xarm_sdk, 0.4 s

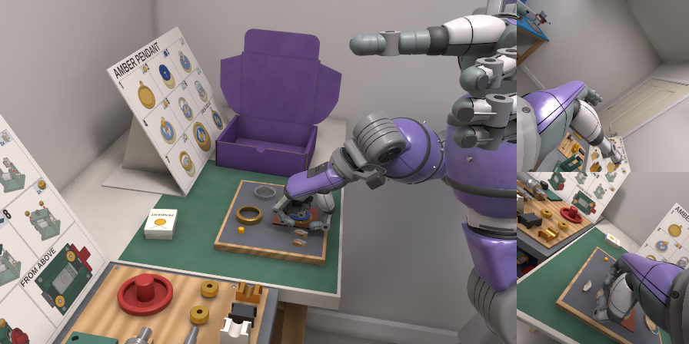R 444 -62 30, 4 0 -100, 99 -14 4, 14, tips 17 26 106, 17 66 107, 6 44 74, -10 41 66. L 434 349 457, 93 36 -2, 36 -93 -3, 96, tips 15 12 123, 21 -106 124, 4 -106 125, -13 -107 122. Base. Camera 536 660 540, -1 -88 -48, -100 -2 5
right.set_servo_cartesian([444.0, -62.3, 30.0, 177.8, -0.1, 82.0])
right.set_gripper_position(123)
right.move_thumb(16.7, 25.9, 106.1)
right.move_index(17.4, 66.1, 107.3)
right.move_middle(6.4, 43.6, 73.6)
right.move_ring(-10.3, 40.6, 65.9)
left.set_servo_cartesian([434.4, 349.4, 457.3, -118.5, -87.9, -40.4])
left.set_gripper_position(850)
left.move_thumb(15.0, 12.0, 123.1)
left.move_index(21.1, -105.6, 124.2)
left.move_middle(4.0, -106.2, 125.3)
left.move_ring(-12.6, -106.9, 121.5)
base.move(0.0, 0.0, 0.0)

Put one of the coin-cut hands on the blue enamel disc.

right.set_servo_cartesian([443.7, -61.4, 28.6, 177.7, -0.3, 81.4])
right.set_gripper_position(116)
right.move_thumb(17.7, 26.9, 106.1)
right.move_index(17.4, 67.1, 107.3)
right.move_middle(6.5, 43.6, 74.5)
right.move_ring(-10.3, 40.1, 66.2)
left.set_servo_cartesian([434.2, 349.3, 457.7, -117.3, -87.9, -41.6])
